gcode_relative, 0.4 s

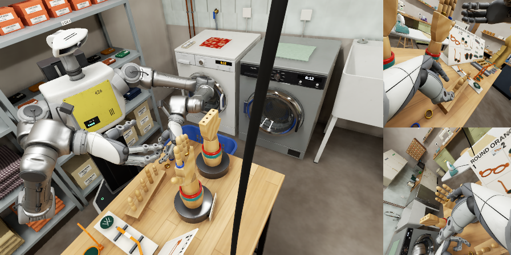R 658 -14 324, -10 95 -28, 95 0 -32, 104, tips 9 -10 133, 25 112 135, 7 113 135, -11 113 131. L 559 47 108, -9 -84 -54, -99 12 -2, 18, tips 15 -26 134, 17 -74 136, 7 -47 80, -11 -43 71. Base. Camera 1120 -190 728, -62 45 -65, 67 74 -12

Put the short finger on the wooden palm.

T2 G91 G1 X-3.4 Y-5.8 Z-12.0 A0.0 B-0.1 C-0.3 S11.2
T2 M100 (thumb) 0.6 -8.0 -1.6
T2 M100 (index) 0.8 7.3 -1.5
T2 M100 (middle) -0.1 -0.1 -0.9
T2 M100 (ring) 0.2 0.1 -0.8
